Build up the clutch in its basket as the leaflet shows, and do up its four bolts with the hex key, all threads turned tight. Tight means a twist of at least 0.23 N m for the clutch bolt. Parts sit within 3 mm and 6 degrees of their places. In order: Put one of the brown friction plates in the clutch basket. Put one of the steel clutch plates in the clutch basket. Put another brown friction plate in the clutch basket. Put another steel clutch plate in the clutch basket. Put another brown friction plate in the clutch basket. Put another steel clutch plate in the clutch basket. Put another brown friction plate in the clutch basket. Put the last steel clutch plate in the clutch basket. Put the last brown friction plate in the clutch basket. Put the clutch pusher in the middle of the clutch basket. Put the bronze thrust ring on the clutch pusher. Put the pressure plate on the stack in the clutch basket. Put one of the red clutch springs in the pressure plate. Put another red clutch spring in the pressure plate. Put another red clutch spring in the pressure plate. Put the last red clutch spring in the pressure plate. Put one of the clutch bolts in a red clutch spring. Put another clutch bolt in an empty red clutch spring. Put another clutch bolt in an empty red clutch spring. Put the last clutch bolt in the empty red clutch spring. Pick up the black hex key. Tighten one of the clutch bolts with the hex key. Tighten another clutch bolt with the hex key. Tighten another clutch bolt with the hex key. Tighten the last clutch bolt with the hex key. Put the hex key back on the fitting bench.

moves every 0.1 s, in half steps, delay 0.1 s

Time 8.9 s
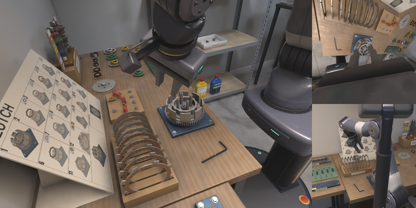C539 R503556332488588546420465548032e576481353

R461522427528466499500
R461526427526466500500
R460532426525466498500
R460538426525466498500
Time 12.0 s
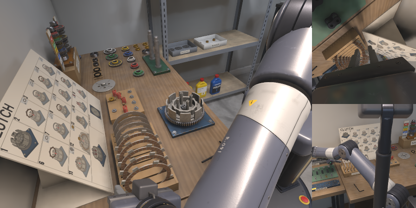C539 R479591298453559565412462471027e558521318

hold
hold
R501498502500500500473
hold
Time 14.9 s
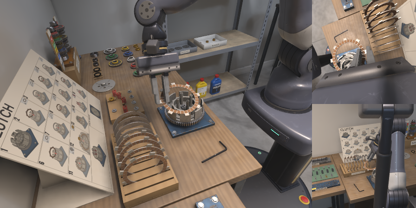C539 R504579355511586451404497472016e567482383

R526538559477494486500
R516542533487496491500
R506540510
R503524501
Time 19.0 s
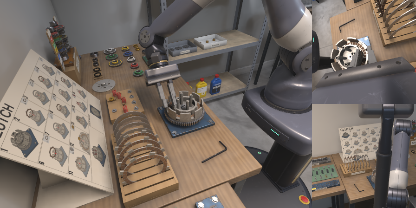C539 R508593365521576438405500469021e556490390

hold
hold
R501478502
R497458499500500500505
R481446493499500498500
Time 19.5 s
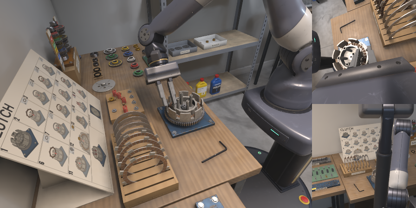C539 R507589365520576438405500469026e558488390

R460452485497500495500
R435482479496500493500
R421518476495500492500
R417534474494500490500
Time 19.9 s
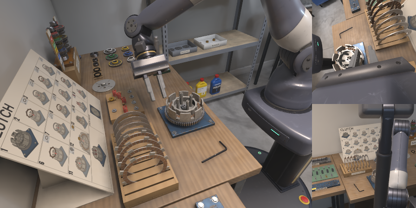C539 R495585361524573436405504469026e550495388

R415538473492502491500
R417538474492502491500
R417538474494502490500
R421534476495502492500
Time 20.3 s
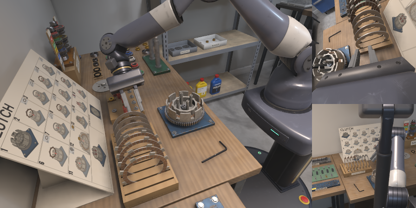C539 R476594356530568433405510469026e534514387

R428530476494502494500
R446524482495502496500
R464516487496502498500
R482506495
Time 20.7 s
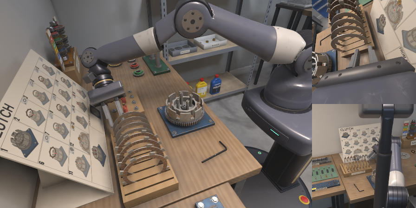C539 R464599352532564430406513469026e525533386

R494500499499500498500
hold
hold
hold
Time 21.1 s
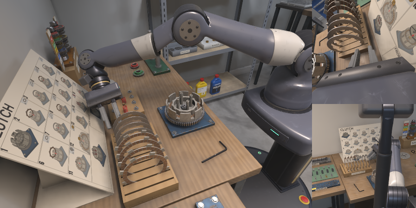C539 R463599351532564430406514469026e525536386

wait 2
R507500489499500503495
R510502475
R512500471
R511500476
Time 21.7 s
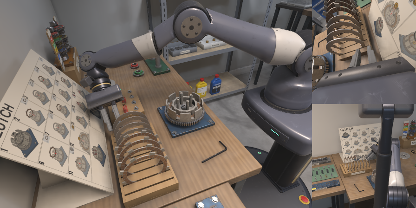C539 R464600347532564430406513469021e525533384

R508498486
R502498496500502500500
hold
R501498502500500500478
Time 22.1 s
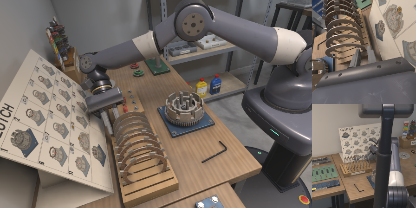C539 R465600346531564430405513470021e526531383

R503498501
hold
hold
hold
hold
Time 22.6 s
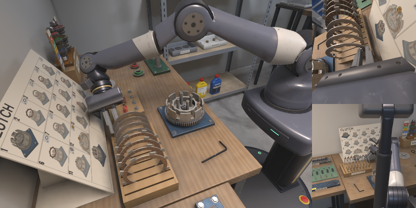C539 R465600346531564430406513470012e526531383

R503474501
R503450501
R512430504509500504500
R524424511520500509500
R536422515531500516500
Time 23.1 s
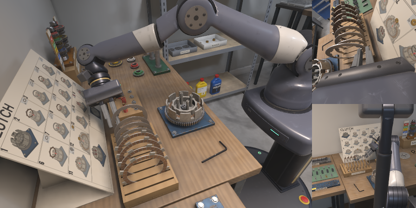C539 R466589346530568433405513470012e531519382

R543430520537498517500
R547442522539498518500
R545456523542498518500
R545470523542500518500
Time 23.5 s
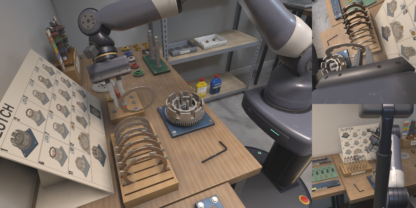C539 R475575351520587454404508473012e547497378

R544482524542500518500
R544492524542498518500
R544500524542498518500
R544508524541500519500
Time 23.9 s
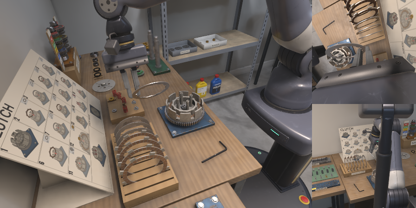C539 R485572356507599484404503473012e562485373

R544512524541500519500
R545514526541500519500
R544514524541500519500
R544514524542500518500
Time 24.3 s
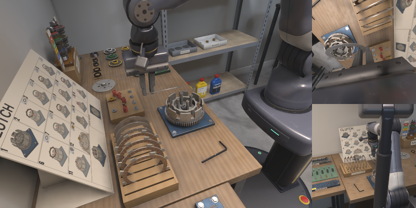C539 R494575361492599515404496473012e574479370

R544514524542500518500
R544512524541500517500
R544512524539500518500
R537522522536500515500
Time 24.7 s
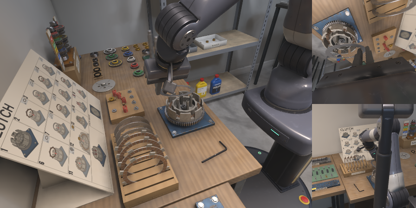C539 R503578366479587544405492471012e580477366

R530532517529500512500
R516538511517500508500
R506536506
R501522502
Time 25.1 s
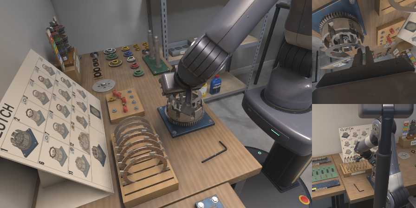C539 R508585369472576559406489469012e576479361

R501508502499500498500
hold
hold
hold
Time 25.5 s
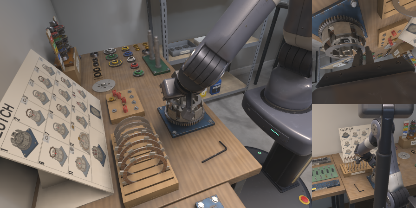C539 R508587369472576558406490469012e576480361

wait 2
R501514502501500502500
R501530502
R501528502
R501514502
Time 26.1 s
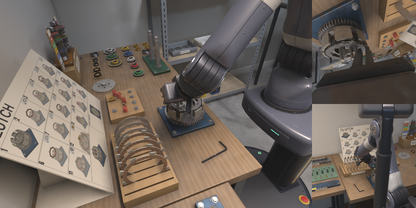C539 R508592369472576559406489469012e573482359

R501506502
R501504502
hold
R498500501
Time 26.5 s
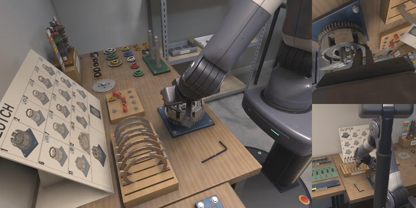C539 R508593369472576559406489469012e572482359

R497500499
R497500499500500500500
R497502499502498499500
R497502499501498497500
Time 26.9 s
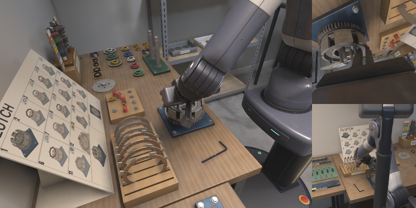C539 R508594369473575560406490469012e571483358

hold
R497500499500500500510
R497500499500500500507
hold
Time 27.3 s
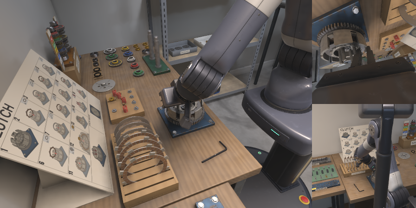C539 R508594369473576560405492469019e570483358

hold
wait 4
R501478502
R500456496500500500513
R491446470500500504500
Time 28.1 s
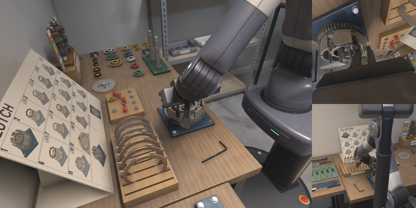C539 R507591369473576560405492468019e573481359

R477452441501502509500
R466458415503502512500
R462464401503502512500
R461468397501502513500
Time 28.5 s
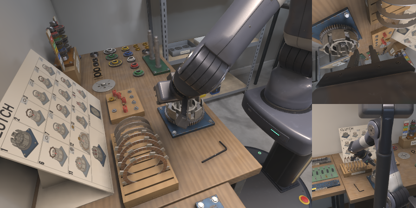C539 R502581354469573561406486469032e573483353

R461468397502502515500
R460468400502502515500
R460468400501502513500
R460468400501500513500
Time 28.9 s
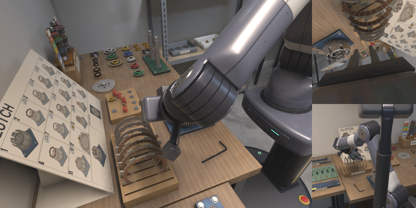C539 R493574332463568563407477471032e569491341

R460468400502500515500
R462476401502502515500
R463490403502502515500
R468526419501500513500
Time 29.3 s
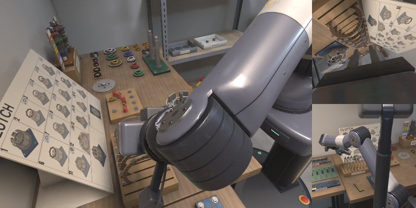C539 R485569309457563565410468471032e564504327

R474562441501500509500
R481582470502500506500
R487584491
R493566507
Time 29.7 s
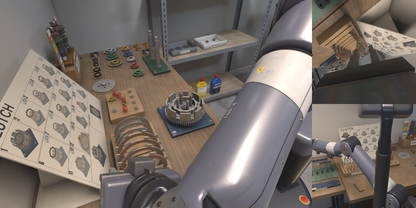C539 R479583298454559566412463471032e559519319

R497546511498500501500
R501522509
R500506504
hold
